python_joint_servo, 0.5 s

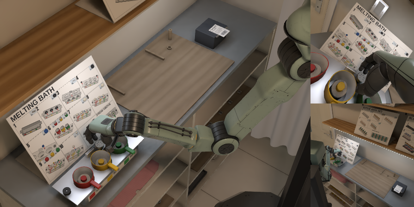R joints -11 25 94 -32 -84 41, 733 23 82, 14 -9 -99, 79 -59 16, 44, tips 20 24 149, 31 87 150, 9 87 150, -13 50 75. Torso joints 666. Base. Camera 479 1081 1422, 3 -69 -72, -100 -4 0
arm.servo_j([-0.193, 0.434, 1.639, -0.564, -1.470, 0.714])
arm.gripper.move(0.044)
arm.move_thumb(0.020, 0.024, 0.149)
arm.move_index(0.031, 0.087, 0.150)
arm.move_middle(0.009, 0.087, 0.150)
arm.move_ring(-0.013, 0.050, 0.075)
torso.move(0.666)
base.move(0.000, 0.000, 0.000)

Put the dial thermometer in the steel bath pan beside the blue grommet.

arm.servo_j([-0.193, 0.465, 1.685, -0.561, -1.536, 0.673])
arm.gripper.move(0.043)
arm.move_thumb(0.020, 0.024, 0.148)
arm.move_index(0.030, 0.087, 0.150)
arm.move_ring(-0.013, 0.048, 0.080)
